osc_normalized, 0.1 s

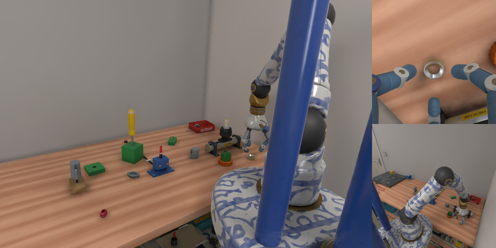R 447 -155 56, 2 -1 -100, 65 76 0, 53, tips 0 -35 147, 30 17 147, -30 18 146. Base. Camera -394 461 506, 88 -33 -34, -34 -94 4

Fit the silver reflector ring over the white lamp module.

[-0.001, 0.000, -0.019, 0.000, 0.000, 0.000, 0.25, 0.000, 0.000, 0.000, 0.000, 0.000, 0.000, 0.000, 0.000, 0.000, 0.000, 0.000, 0.000]
